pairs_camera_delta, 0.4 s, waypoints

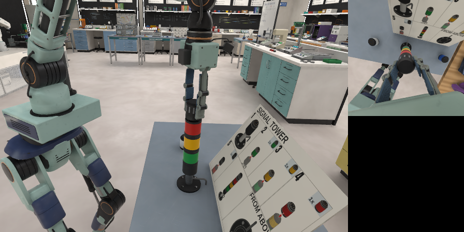R 59 -24 605, -2 90 43, 45 39 -80, 48. Base. Camera 524, 3 -90 -43

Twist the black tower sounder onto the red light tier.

position x=+0 y=+5 z=+2 grip=-11 | base forward=+0 left=+0 turn_left=+0.0
